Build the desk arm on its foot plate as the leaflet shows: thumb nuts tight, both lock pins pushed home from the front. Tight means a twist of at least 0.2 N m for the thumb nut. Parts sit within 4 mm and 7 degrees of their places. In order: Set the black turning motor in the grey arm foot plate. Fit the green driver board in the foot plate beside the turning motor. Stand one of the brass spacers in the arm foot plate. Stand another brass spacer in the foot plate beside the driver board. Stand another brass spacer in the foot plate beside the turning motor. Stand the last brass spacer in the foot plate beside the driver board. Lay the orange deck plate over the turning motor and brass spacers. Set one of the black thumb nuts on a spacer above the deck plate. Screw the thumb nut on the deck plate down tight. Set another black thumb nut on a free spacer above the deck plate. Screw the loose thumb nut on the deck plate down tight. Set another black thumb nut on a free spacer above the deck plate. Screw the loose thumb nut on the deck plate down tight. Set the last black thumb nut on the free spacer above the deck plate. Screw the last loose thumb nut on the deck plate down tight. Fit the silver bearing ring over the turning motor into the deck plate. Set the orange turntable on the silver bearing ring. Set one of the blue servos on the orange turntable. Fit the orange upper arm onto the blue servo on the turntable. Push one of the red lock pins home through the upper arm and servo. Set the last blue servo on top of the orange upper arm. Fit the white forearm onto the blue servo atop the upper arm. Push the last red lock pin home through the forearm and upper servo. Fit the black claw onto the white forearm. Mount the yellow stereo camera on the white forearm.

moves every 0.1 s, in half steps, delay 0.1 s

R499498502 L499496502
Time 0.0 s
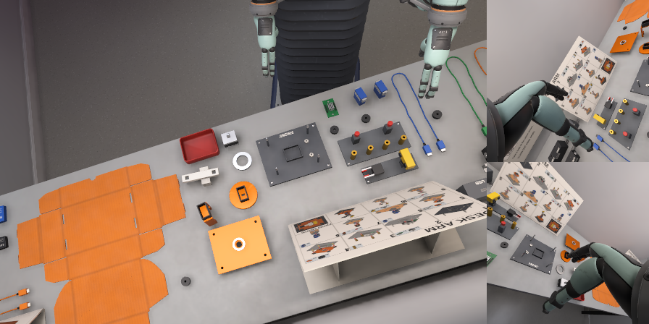C569 R490718393500600500490500400081t513490603i518589604m503590605e474724468 L571696360500600500510500600081t513510603i518411604m503410605e584709427

hold
Ri501500500
Rm501500500
Ri502500500m502500500
R501496502
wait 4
B501497502
B504489508
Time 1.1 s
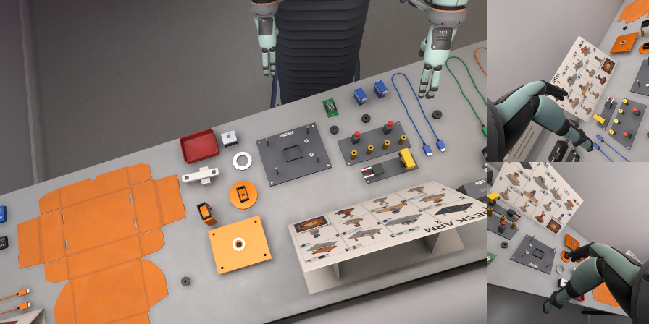C569 R490718393500600500490500400081t513490603i520589604m505590605e474724467 L571696360500600500510500600081t513510603i518411604m503410605e584709427

B509478517
B514468525
B518460531
L489498497 B521452536
B523446541
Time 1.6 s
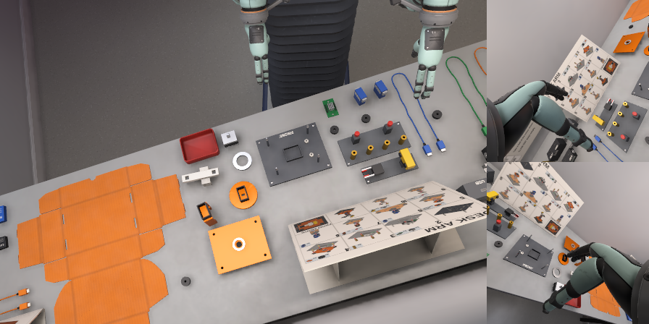C569 R483718387500600500497500400081t513490603i520589604m505590605e461724459 L567696360500600500503500600081t513510603i518411604m503410605e574709427

B525443544
B526442545
B526442545
B524445542
B522449539
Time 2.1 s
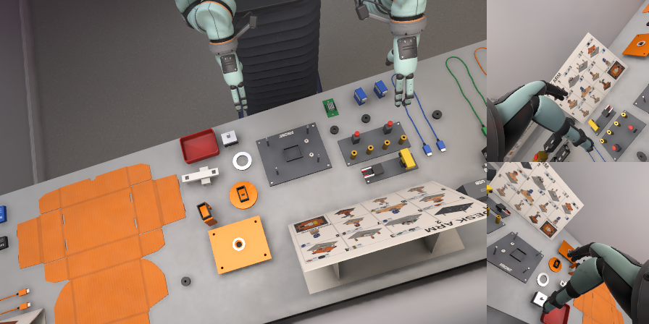C569 R468718368500600500514500401081t513490603i520589604m505590605e435724437 L555696356500600500486500599081t513510603i518411604m503410605e552709424

B519456534
B516464528
B512473521
B507483512
B502494504
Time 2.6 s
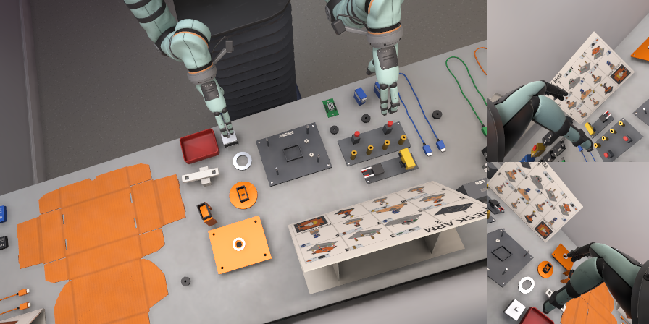C569 R459718354500600500526500403081t513490603i520589604m505590605e419724418 L547696351500600500474500597081t513510603i518411604m503410605e537709419

hold
hold
hold
hold
hold
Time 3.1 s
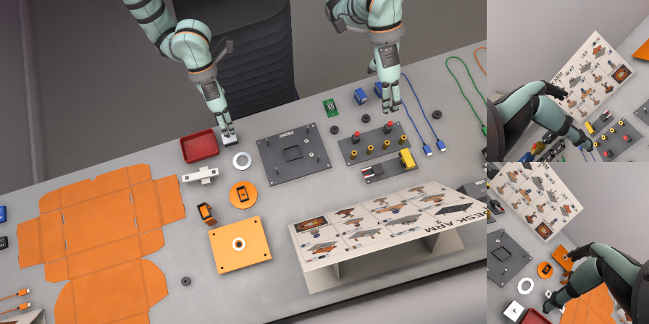C569 R460717354500600500527500404081t513490603i520589604m505590605e418724417 L548696352500600500473500596081t513510603i518411604m503410605e535709419

hold
hold
hold
hold
R496516507t500503501i500494501m500497500e468506496
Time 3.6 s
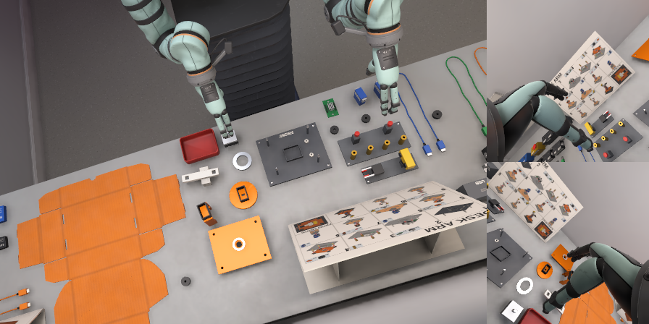C569 R459718353500600500527500404081t513490603i520589604m505590605e418724417 L547696351500600500473500596081t513510603i518411604m503410605e535709419

R491540511t500508501i500489501m500491500e429508493
R486566516t500511501i500486501m500488500e395506488
R483588521t500512500i500488500m500488500e382500493
R480600526t500511500i500496500m500488500e397496512
R481602528t500504500i500496500m500495500e419494522
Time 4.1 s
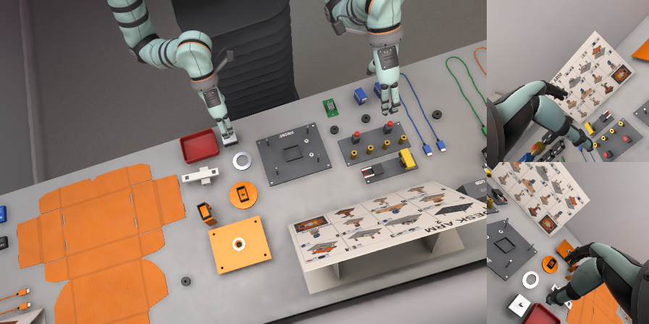C569 R457732356499600500527500404063t513501605i520574606m505578605e397725415 L547696351500600500473500596081t513510603i518411604m503410605e535709419

R483598528t500505500i500497500m500495500e436492524
R486590525t500509500i500495500e451494520
R488568518t500501500i500499500m500498500
R491544513t500506500i500497500m500496500
R496518507t500498500i500501500m500499500
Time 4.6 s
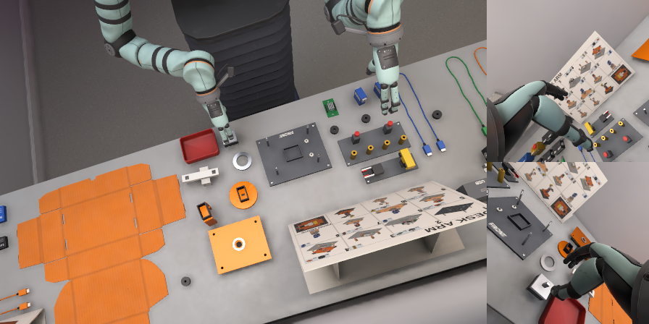C569 R453758363499600500527500404046t513511605i520569606m505570605e382723421 L547696352500600500473500596081t513510603i518411604m503410605e535709419

Rm500501500
hold
Rm500501500
hold
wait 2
R499494502
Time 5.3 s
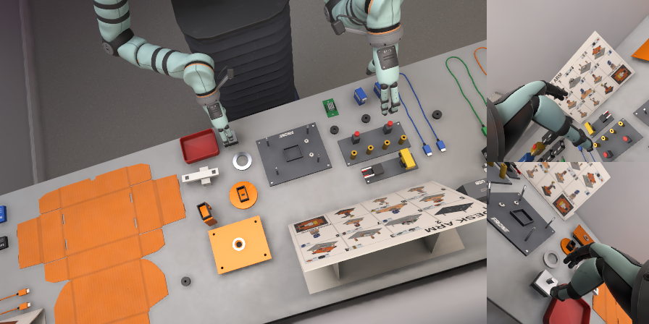C569 R452760363500600500527500404048t513509605i520570606m505570605e381723422 L547696352500600500473500596081t513510603i518411604m503410605e535709419

hold
hold
hold
R501514502
R501532502
R498542501
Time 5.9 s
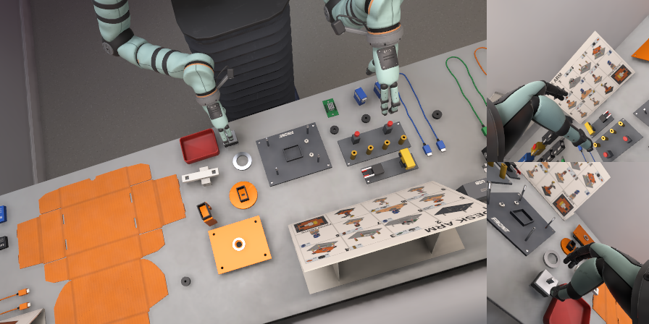C569 R452761363500600500527500404048t513509605i520570606m505570605e381723422 L547696352500600500473500596081t513510603i518411604m503410605e535709419

R498546501
R499542502
R499536502t500502500i500498500m500497500e498496492
R499526502t500505500i500496500m500495500
R499516502i500496500m500495500
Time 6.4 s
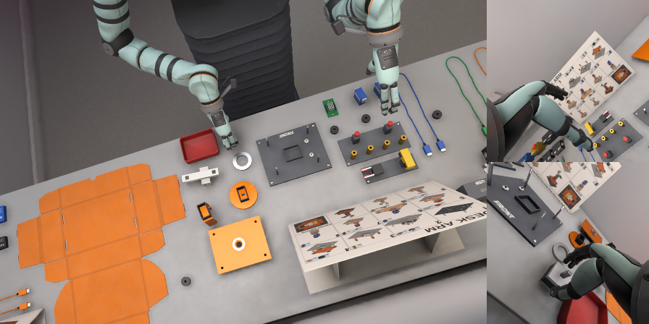C569 R452774363500600500527500404048t513509605i520569606m505569605e380723421 L547696352500600500473500596081t513510603i518411604m503410605e536709419

R501506502t500504500i500495500m500495500
Rt500504500i500495500m500495500
Rt500504500i500494500m500495500
Rt500504500i500494500m500495500
Rt500500499i500496500m500500499
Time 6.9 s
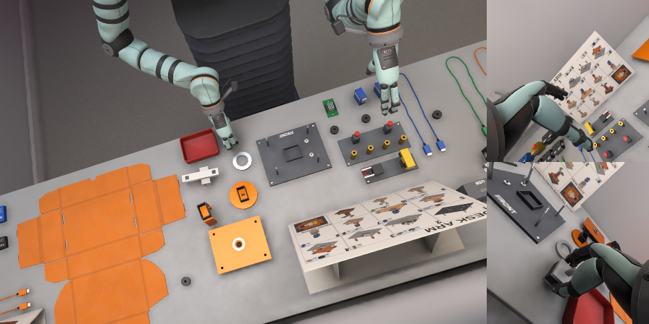C569 R452776363500600500527500404034t513515605i520562606m505562606e380723421 L547696352500600500473500596081t513510603i518411604m503410605e536709419

Rt500508499i500496499m500497499
Rt501516497i499494498m500493498
Rt502522494i499491497m500490497
hold
Rt502521495i499489498m499490497
Rm499489497
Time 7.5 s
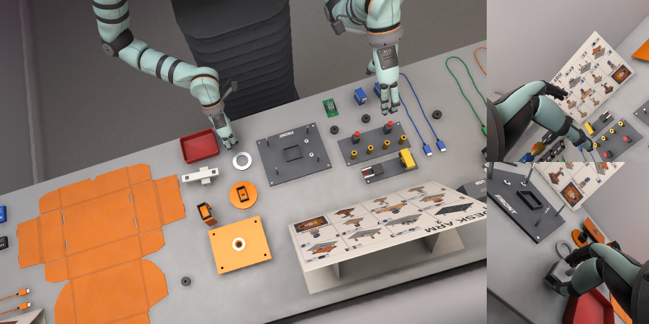C569 R452776364500600500527500404030t513518604i520560605m506560605e380723421 L547696352500600500473500596081t513510603i518411604m503410605e536709419

hold
hold
R498472501 L506508513500514500500e528508519
R504444499 L511524524500530500500e553514543
R526422495 L519540538500546500500
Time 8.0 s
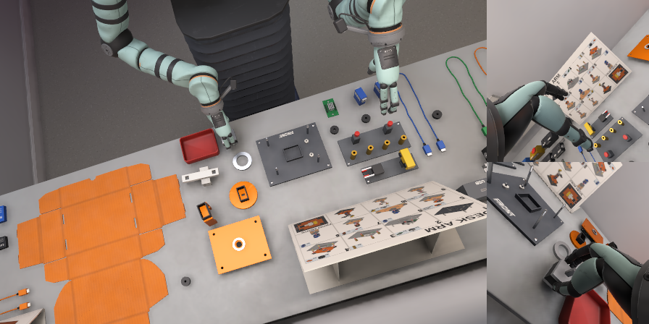C569 R452772363500600500527500404030t513517605i520559606m505559605e380723421 L548698353500600500481500598081t513510603i518411604m503410605e538709421

R551408490 L524552549500560500500
R574406482e581510471 L527560553499566502500
R589416477e591500446 L529560552499568502500
R604448471500498500500e584482414 L526558549501568502500e520512549
R614484469e579464397 L523554546500562500500e516506537
